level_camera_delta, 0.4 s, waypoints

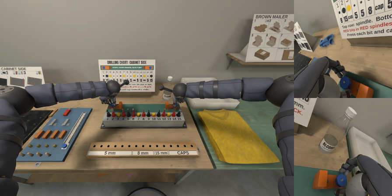R 194 480 477, 1 100 0, 44 -1 90, 38, tips 15 21 124, 23 74 126, 6 73 125, -10 40 66, -21 39 60. L -237 478 476, 1 100 1, 77 0 -63, 37, tips 15 -21 124, 24 -73 126, 6 -73 125, -10 -40 66, -21 -39 59. Base. Camera 582, 0 66 75, 100 0 0

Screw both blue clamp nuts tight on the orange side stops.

R501500499499412501499t500500500i500500500m500500500r500500500l500500500 L501501500499415500500t500500500i500499500r500500500l499500500 B500500500
